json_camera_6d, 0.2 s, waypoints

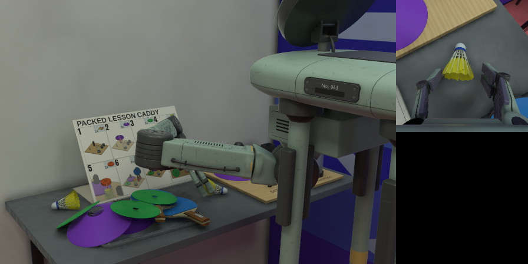R 27 189 1642, 50 82 27, 11 25 -96, 82. Base. Camera 643, 0 -97 -26
{"arm": {"position": [0.027, 0.189, 1.642], "rotation": [0.860, -0.508, -0.038, 0.107, 0.252, -0.962], "gripper": 0.082}, "base": [0.000, 0.000, 0.000]}

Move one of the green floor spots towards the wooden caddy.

{"arm": {"position": [0.021, 0.181, 1.639], "rotation": [0.860, -0.508, -0.038, 0.107, 0.252, -0.962], "gripper": 0.082}, "base": [0.000, 0.000, 0.000]}
